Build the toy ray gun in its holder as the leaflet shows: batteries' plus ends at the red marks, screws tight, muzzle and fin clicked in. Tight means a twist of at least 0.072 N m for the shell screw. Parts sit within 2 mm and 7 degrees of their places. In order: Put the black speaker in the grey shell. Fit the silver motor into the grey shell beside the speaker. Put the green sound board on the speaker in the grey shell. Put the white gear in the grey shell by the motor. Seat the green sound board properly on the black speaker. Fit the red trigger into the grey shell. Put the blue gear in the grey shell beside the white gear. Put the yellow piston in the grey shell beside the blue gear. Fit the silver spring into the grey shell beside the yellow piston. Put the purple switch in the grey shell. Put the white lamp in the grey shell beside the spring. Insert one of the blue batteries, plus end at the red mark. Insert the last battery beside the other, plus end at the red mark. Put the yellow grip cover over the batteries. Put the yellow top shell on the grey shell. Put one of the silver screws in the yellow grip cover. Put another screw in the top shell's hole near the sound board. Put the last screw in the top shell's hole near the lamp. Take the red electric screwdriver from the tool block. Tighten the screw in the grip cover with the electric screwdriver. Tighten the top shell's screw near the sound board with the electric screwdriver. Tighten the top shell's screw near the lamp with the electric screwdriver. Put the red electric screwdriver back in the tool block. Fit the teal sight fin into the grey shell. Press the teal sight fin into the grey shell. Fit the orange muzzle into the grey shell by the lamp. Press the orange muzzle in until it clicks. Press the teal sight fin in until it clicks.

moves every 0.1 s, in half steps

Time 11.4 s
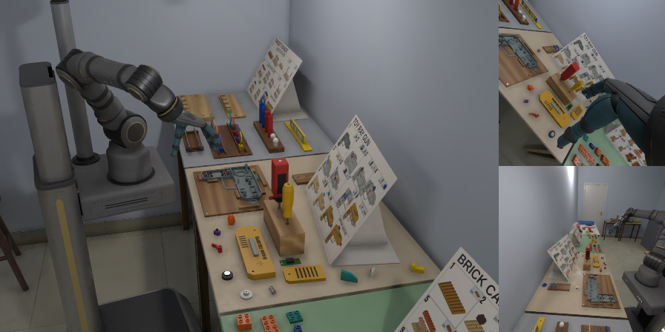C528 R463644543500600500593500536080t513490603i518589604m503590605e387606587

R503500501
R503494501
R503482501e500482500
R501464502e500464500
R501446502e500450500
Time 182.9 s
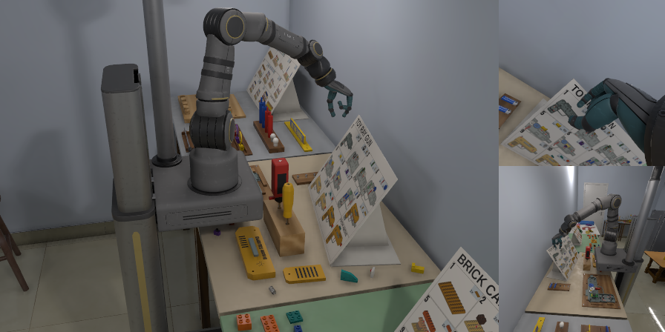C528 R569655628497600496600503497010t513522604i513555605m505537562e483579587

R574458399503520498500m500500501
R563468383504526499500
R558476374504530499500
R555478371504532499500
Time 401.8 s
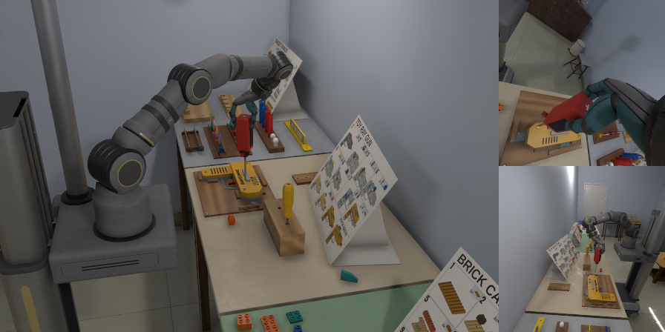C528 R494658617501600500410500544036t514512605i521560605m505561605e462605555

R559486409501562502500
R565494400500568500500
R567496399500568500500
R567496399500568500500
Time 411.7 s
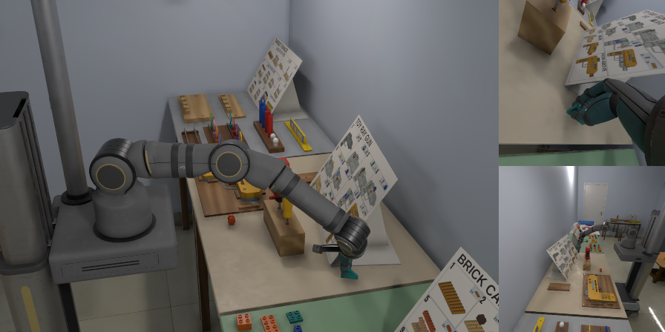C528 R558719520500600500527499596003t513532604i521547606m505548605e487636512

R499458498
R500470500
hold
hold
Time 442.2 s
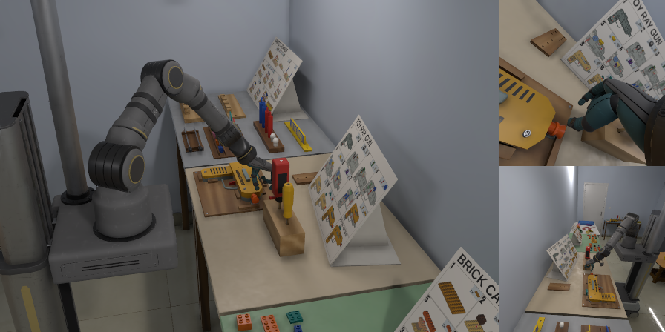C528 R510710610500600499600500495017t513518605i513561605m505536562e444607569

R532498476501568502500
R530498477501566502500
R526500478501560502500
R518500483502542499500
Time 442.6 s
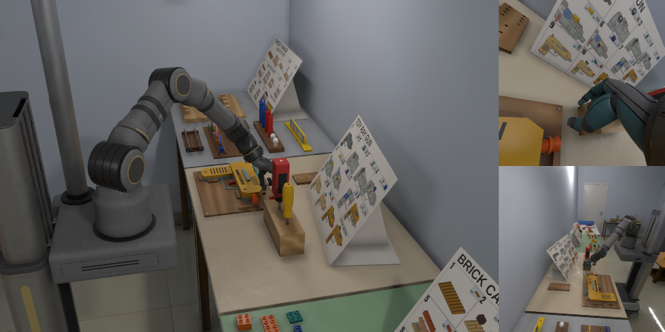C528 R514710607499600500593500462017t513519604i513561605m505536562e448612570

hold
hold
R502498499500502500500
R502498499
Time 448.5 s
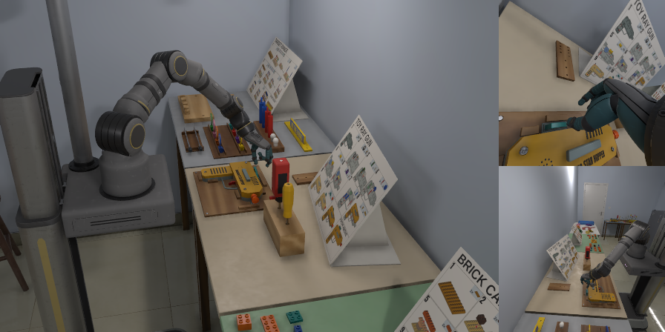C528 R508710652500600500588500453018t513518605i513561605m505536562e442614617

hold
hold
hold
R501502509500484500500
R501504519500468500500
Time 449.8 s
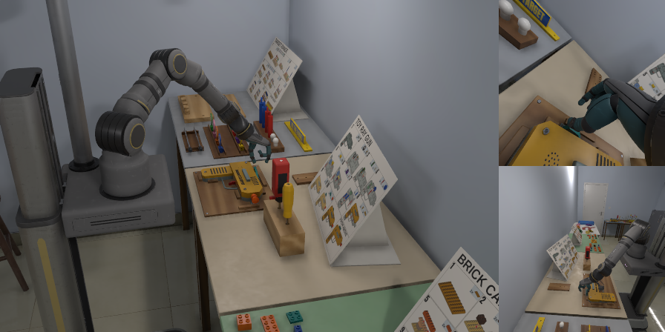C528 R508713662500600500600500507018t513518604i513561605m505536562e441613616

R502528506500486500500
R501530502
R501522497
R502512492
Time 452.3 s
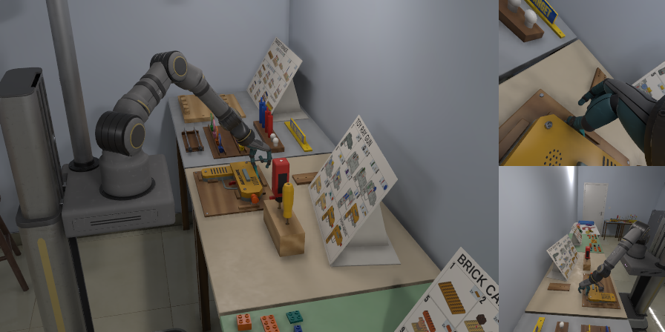C528 R508717661500600500599500513017t514519605i513561605m505536562e441615618

R498484508
R497468507t495497499i500502500
R494448502t497490499i500508500
R484436494t499483499i500513500
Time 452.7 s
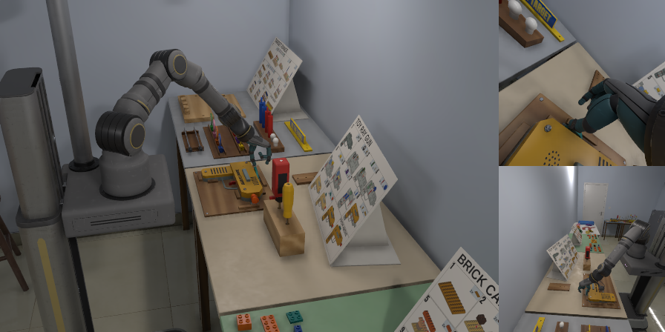C528 R508713663500600500599500513021t509516604i513563605m505536562e441612616

R466418482t503482500i500517500
R445406469t504483500i500518500
R427402460t503485499i500515499e448404441
R414408452t502490499i500510498
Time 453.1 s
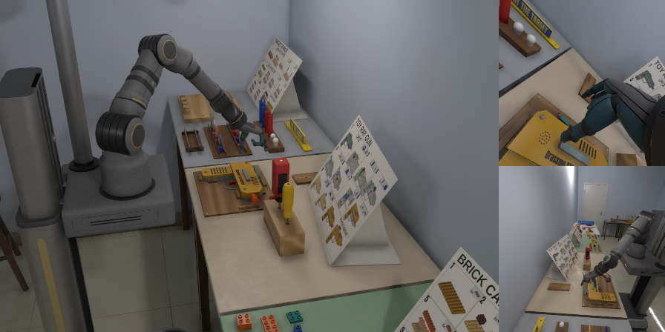C528 R500699659500600501599500513053t512494604i513585605m505536562e435599610

R401436443
R393468437
R399500440
R415516449
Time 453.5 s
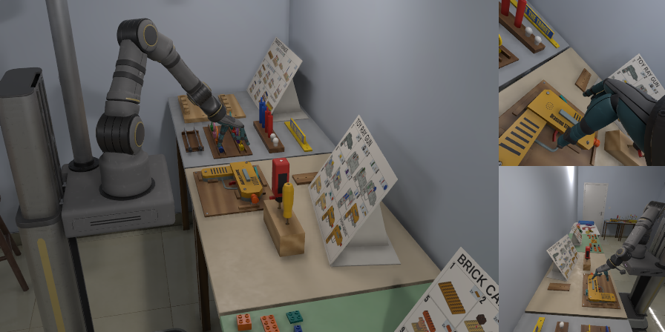C528 R483691650501600501599499513059t513490603i513587605m505536562e424588600

R446516466
hold
hold
hold
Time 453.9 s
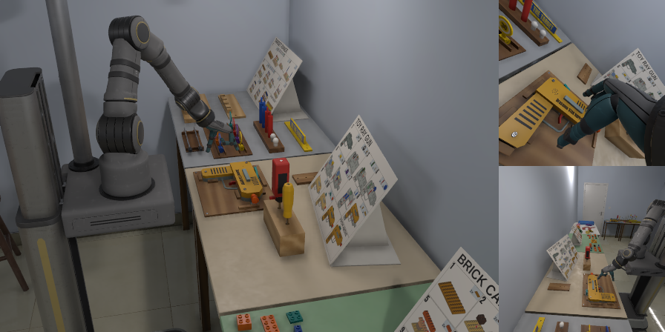C528 R476693646500600500599500513059t513489603i513587605m505536562e420586599

hold
hold
hold
hold
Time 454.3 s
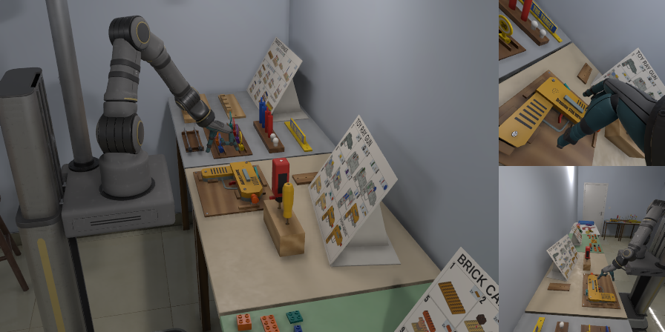C528 R476693646500600500599500513059t513489603i513587605m505536562e420586599

hold
hold
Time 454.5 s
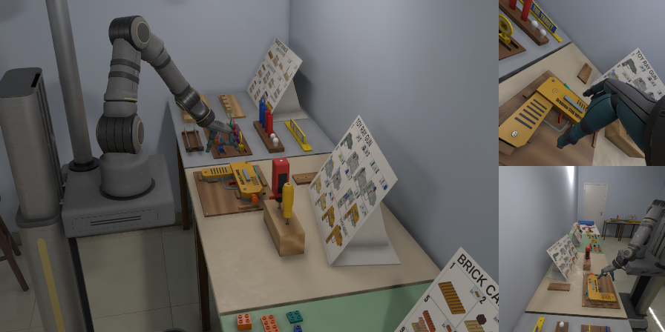C528 R476693646500600500599500513059t513489603i513587605m505536562e420586599

hold
hold
hold
hold
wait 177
done
